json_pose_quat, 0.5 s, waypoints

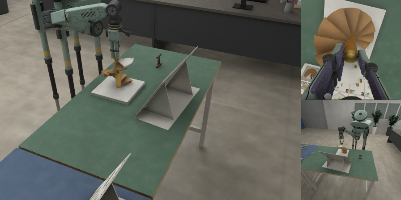R 608 -171 228, -1 0 -100, -44 90 1, 27. Base. Camera 1628 -1173 947, -50 64 -58, 78 62 1
{"arm": {"position": [0.608, -0.171, 0.228], "rotation": [0.005, 0.226, -0.974, -0.002], "gripper": 0.027}, "base": [0.000, 0.000, 0.000]}

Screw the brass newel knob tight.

{"arm": {"position": [0.610, -0.170, 0.229], "rotation": [-0.001, -0.359, -0.934, 0.000], "gripper": 0.016}}
